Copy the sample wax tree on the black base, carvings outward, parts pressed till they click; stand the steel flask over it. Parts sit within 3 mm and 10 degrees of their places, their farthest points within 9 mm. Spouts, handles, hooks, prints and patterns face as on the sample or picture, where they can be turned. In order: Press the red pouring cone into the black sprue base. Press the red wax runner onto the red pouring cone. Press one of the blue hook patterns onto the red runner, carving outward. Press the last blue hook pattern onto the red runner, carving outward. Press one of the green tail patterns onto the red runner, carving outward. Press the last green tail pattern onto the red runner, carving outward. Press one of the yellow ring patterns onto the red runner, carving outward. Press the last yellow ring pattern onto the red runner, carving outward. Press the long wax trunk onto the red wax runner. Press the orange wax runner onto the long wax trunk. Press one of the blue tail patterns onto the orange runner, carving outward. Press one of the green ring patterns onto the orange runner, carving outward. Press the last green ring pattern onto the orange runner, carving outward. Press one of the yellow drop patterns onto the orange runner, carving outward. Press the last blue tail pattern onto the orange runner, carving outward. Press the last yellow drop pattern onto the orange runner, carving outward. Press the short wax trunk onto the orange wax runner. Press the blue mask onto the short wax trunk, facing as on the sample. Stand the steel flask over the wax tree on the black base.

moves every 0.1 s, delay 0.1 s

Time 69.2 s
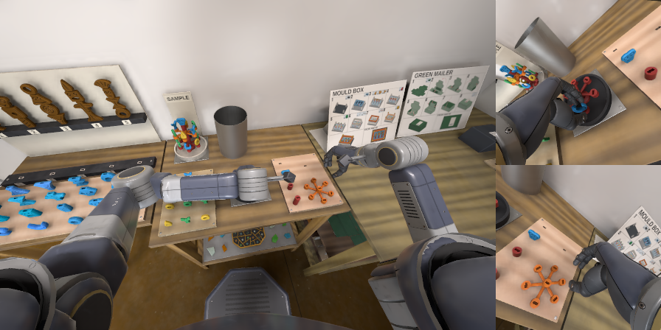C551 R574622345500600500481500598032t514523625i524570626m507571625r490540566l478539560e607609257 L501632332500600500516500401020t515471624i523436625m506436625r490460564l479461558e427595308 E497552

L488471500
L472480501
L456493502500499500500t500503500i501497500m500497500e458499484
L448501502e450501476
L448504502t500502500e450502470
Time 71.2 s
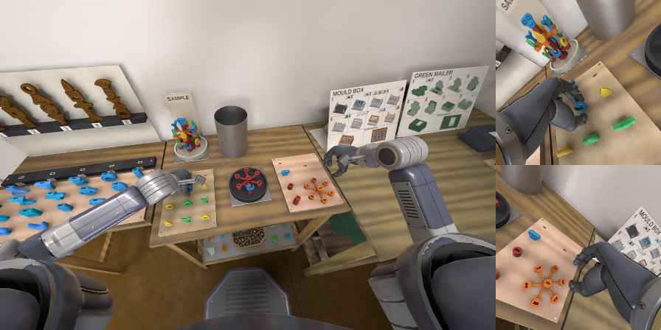C551 R574622345500600500481500598032t514523625i524570626m507571625r490540566l478539560e608609257 L440643335500600500519500402026t515473624i524433625m506433625r490460566l479461560e382595261 E497552

hold
hold
hold
L501500499
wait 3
Lt500495500i500505500m500504500
L500499500
Lt500495500i500505500m500504500
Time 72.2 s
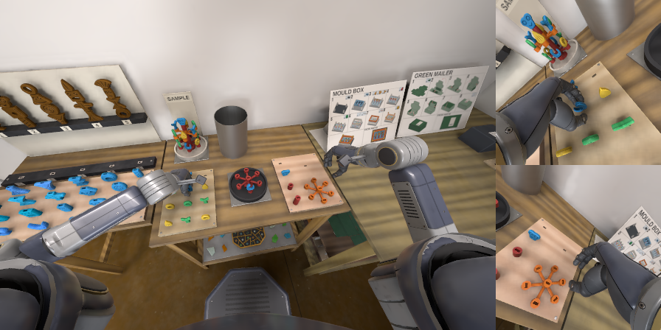C551 R574622345500600500481500598032t514523625i524570626m507571625r490540566l478539560e608609257 L440643335500600500519500402025t515473624i524433625m506433625r490460566l479461560e382595261 E497552

Lt500496500i500505500m500504500
Lt500496500i500505500m500504500
Lt500496500i500505500m500504500
Lt500496500m500504500
Lt500499500m501500500
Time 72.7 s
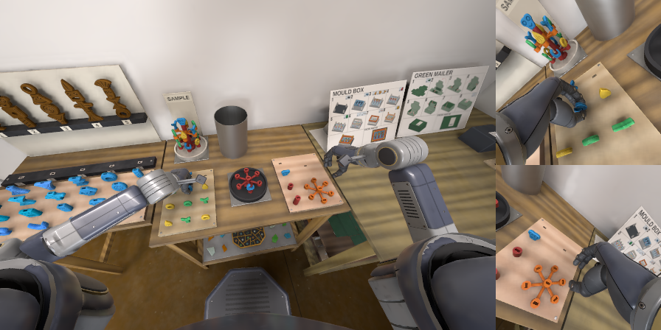C551 R574622345500600500481500598032t514523625i524570626m507571625r490540566l478539560e608609257 L440643335500600500519500402009t515465624i524443626m506440625r490460566l479461560e382595261 E497552

Lt500494498i499504499m500502499r500500499l500500499
Lt501489496i498506498m500504498r500500497l501500497
Lt501487495i498507497m499506497
Lr500500497l501499497
Li499508497m500506498r500500497l501500497
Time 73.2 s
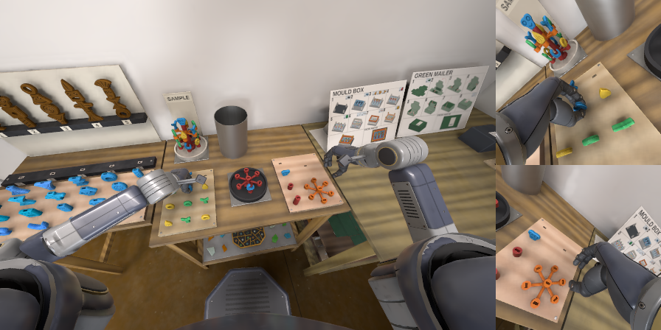C551 R574622345500600500481500598032t514523625i524570626m507571625r490540566l478539560e608609257 L440643335500600500519500402004t515462624i523444625m506442625r490460563l479461557e382595261 E497552

Ll500500498
L500496499r500500497l500500498
L500490499
L504479500r500499497l500499498
L511467502
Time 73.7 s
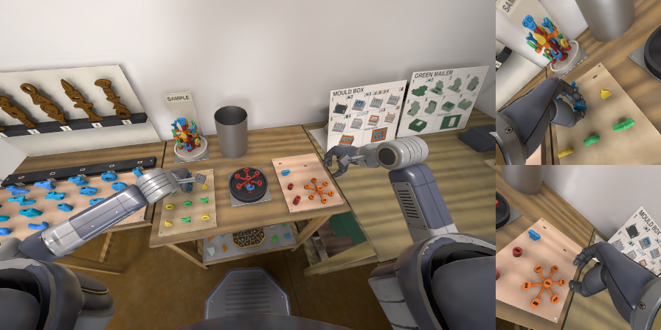C551 R574622345500600500481500598032t514523625i524570626m507571625r490540566l478539560e608609257 L440642335500600500519500402004t515462623i524445625m507442625r490460559l479460554e382595262 E497552

L522465507e508488537
L536473512t502488496r499499499l500499499e519490551
L545483515e529494555
L550491516e536497553
L551496516r500498499l500499499e541497548
